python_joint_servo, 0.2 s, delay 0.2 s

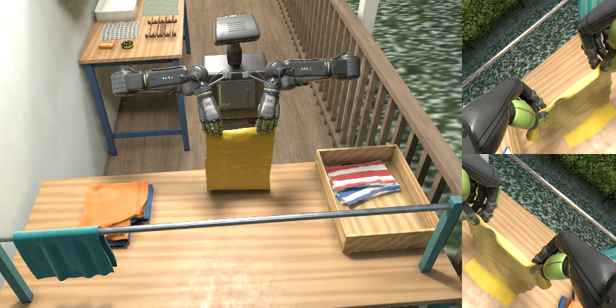R joints 124 45 -87 124 92 -79 74, 390 -85 1151, -2 14 -99, 98 19 1, 2, tips 15 35 127, 20 51 126, 3 53 127, -13 47 121, -27 49 109. L joints 127 42 -90 122 94 -77 76, 391 71 1152, -3 -14 -99, -98 19 0, 3, tips 18 -35 125, 21 -53 126, 4 -52 126, -13 -47 122, -28 -49 109. Torso joints 393. Base. Camera 1617 -79 2119, -75 2 -66, 6 100 -3
right.servo_j([2.170, 0.786, -1.514, 2.160, 1.611, -1.385, 1.299])
right.gripper.move(0.002)
right.move_thumb(0.015, 0.035, 0.127)
right.move_index(0.020, 0.051, 0.126)
right.move_middle(0.003, 0.053, 0.127)
right.move_ring(-0.013, 0.047, 0.121)
right.move_little(-0.027, 0.049, 0.109)
left.servo_j([2.224, 0.739, -1.578, 2.135, 1.633, -1.344, 1.324])
left.gripper.move(0.003)
left.move_thumb(0.018, -0.035, 0.125)
left.move_index(0.021, -0.053, 0.126)
left.move_middle(0.004, -0.052, 0.126)
left.move_ring(-0.013, -0.047, 0.122)
left.move_little(-0.028, -0.049, 0.109)
torso.move(0.393)
base.move(0.000, 0.000, 0.000)

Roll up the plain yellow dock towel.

right.servo_j([2.086, 0.787, -1.606, 2.161, 1.409, -1.282, 1.312])
right.gripper.move(0.000)
right.move_thumb(0.017, 0.061, 0.118)
right.move_index(0.019, 0.038, 0.121)
right.move_middle(0.004, 0.045, 0.123)
left.servo_j([2.127, 0.741, -1.654, 2.139, 1.429, -1.252, 1.344])
left.gripper.move(0.000)
left.move_thumb(0.018, -0.055, 0.118)
left.move_index(0.020, -0.042, 0.122)
left.move_middle(0.004, -0.046, 0.123)
